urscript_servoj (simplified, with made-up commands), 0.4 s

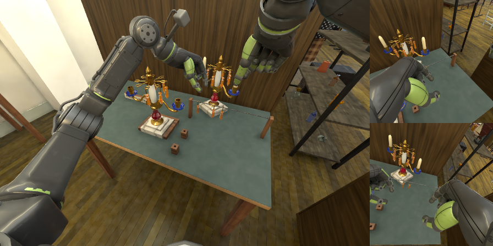R joints 117 23 -72 100 78 -111 106, 463 -53 422, 13 22 -97, 87 -50 0, 19, tips 15 23 124, 15 71 126, 6 43 74, -10 40 66, -22 39 59. L joints 79 28 -41 88 80 -84 41, 538 50 349, -20 -51 -84, -93 37 -1, 14, tips 15 -27 124, 15 -68 125, 6 -43 74, -10 -40 66, -22 -39 59. Torso joints 345. Base. Head 12 42. Camera 105 18 570, 73 15 -67, 21 -98 0
right: servoj([2.0334, 0.4024, -1.2604, 1.7474, 1.3676, -1.9386, 1.8476])
right: rq_move(204)
right: set_thumb([0.015, 0.023, 0.124])
right: set_index([0.015, 0.071, 0.126])
right: set_middle([0.006, 0.043, 0.074])
right: set_ring([-0.010, 0.040, 0.066])
right: set_little([-0.022, 0.039, 0.059])
left: servoj([1.3801, 0.4831, -0.7231, 1.5329, 1.3992, -1.4707, 0.7210])
left: rq_move(218)
left: set_thumb([0.015, -0.027, 0.124])
left: set_index([0.015, -0.068, 0.125])
left: set_middle([0.006, -0.043, 0.074])
left: set_ring([-0.010, -0.040, 0.066])
left: set_little([-0.022, -0.039, 0.059])
set_torso([0.345])
set_base([0.000, 0.000, 0.0000])
set_head([0.2073, 0.7314])

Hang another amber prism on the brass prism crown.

right: rq_move(205)
right: set_middle([0.006, 0.044, 0.074])
right: set_ring([-0.010, 0.040, 0.065])
left: servoj([1.2166, 0.4614, -0.7909, 1.6261, 1.0472, -1.2691, 1.1324])
left: rq_move(246)
left: set_thumb([0.015, -0.036, 0.122])
left: set_index([0.016, -0.059, 0.123])
left: set_middle([0.006, -0.043, 0.071])
left: set_ring([-0.010, -0.040, 0.063])
left: set_little([-0.021, -0.039, 0.057])
